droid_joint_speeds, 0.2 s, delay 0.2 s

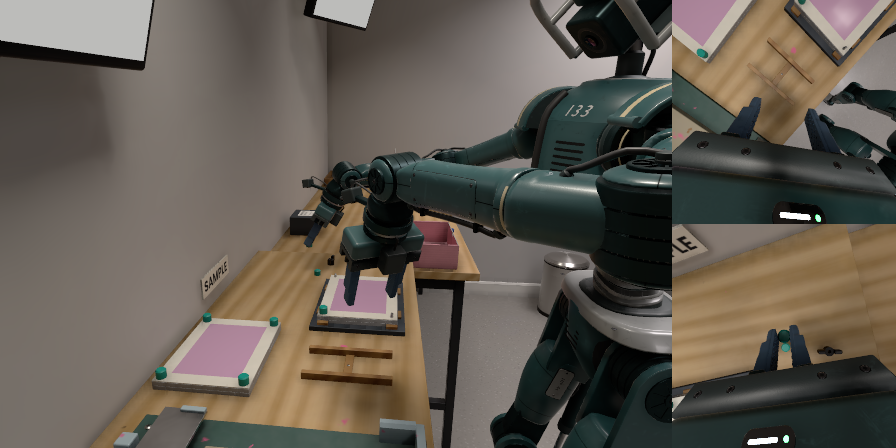R joints 57 42 -61 77 -131 66 35, 633 -297 97, 49 -3 -87, -5 -100 0, 17. L joints 84 61 -88 115 -91 68 -8, 442 195 182, 16 -31 -94, -88 -48 1, 62. Torso joints 482. Base. Camera 417 831 482, 12 -95 -28, -99 -12 0

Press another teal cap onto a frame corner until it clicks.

[-0.20, 0.11, -0.09, 0.62, -0.08, -0.04, 0.00, 1.00, 0.00, 0.00, 0.00, 0.00, 0.00, 0.00, 0.00, 0.44, 0.000, 0.000, 0.000, 0.00]
